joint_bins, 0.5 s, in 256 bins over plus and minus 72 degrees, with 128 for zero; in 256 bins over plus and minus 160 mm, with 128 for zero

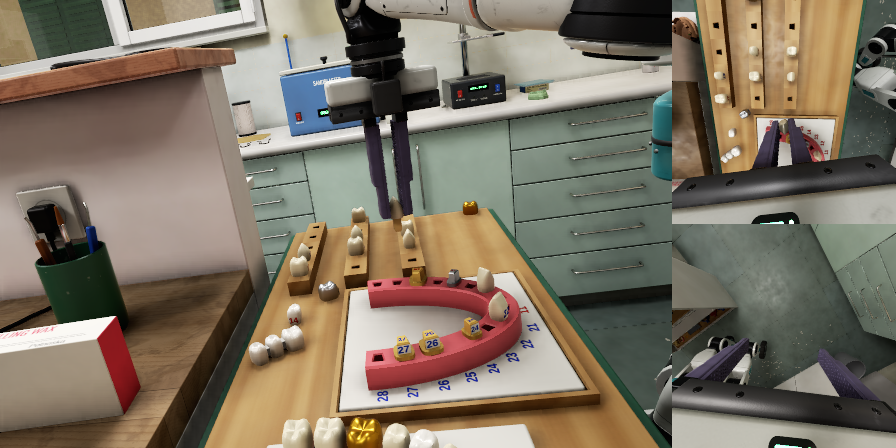R joints 148 62 -127 98 -64 102 -150, 407 -374 261, 0 0 -100, 0 -100 0, 128. L joints 78 100 -66 114 97 -100 -24, 307 497 131, 1 0 -100, -62 -78 -1, 16. Torso joints 353. Base. Camera -113 957 322, 72 -62 -31, -68 -72 -16

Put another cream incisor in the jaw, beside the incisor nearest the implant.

128 128 128 128 128 128 128 255 137 175 118 150 133 132 111 15 129 128 128 128
